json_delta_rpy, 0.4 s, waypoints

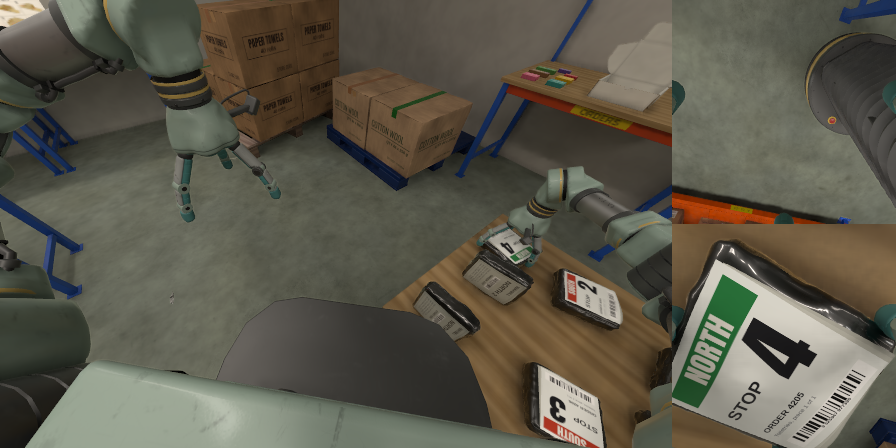R 579 -462 730, 0 0 -100, 83 55 0, 141, tips 0 -80 146, 68 37 146, -69 38 146. L 382 243 1042, 0 0 -100, 0 -100 0, 142, tips 0 82 147, 71 -41 147, -71 -41 147. Base. Camera 102 10 1312, 63 9 -77, 14 -99 0

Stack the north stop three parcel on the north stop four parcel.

{"right": {"position": {"x": -8.7, "y": 10.8, "z": 58.8}, "rotation": {"roll": 0.1, "pitch": 0.1, "yaw": 7.8}, "grip": 0.89, "thumb": {"thumb_x": 0.0, "thumb_y": 27.5, "thumb_z": 4.5}, "index": {"index_x": -44.5, "index_y": -20.5, "index_z": 1.9}, "middle": {"middle_x": 45.4, "middle_y": -22.9, "middle_z": 3.2}}, "left": {"position": {"x": 0.2, "y": 0.1, "z": -0.1}}, "base": {"forward": -0.2, "left": -0.1, "turn_left": 0.0}}
